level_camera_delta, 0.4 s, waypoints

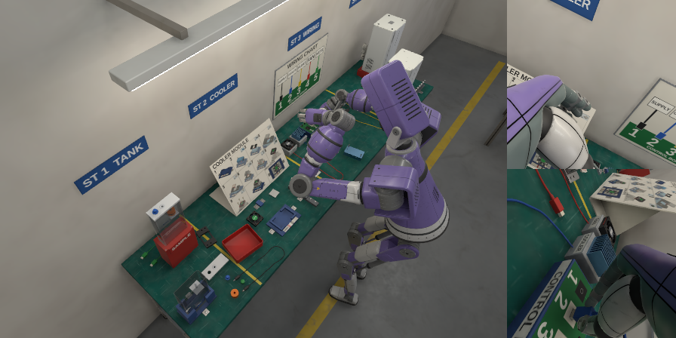R 337 1384 1478, -41 84 36, -67 0 -74, 4, tips 15 33 124, 16 58 125, 7 45 63, -10 43 56. L 258 995 1118, 19 60 77, 98 -12 -15, 96, tips 15 12 123, 21 -106 124, 4 -106 125, -13 -107 122. Base. Camera 1454, 0 78 63, 100 1 0

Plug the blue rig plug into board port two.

R500502500486502483496t502514496i502486495m500500500r500500500 L500500500 B500500500
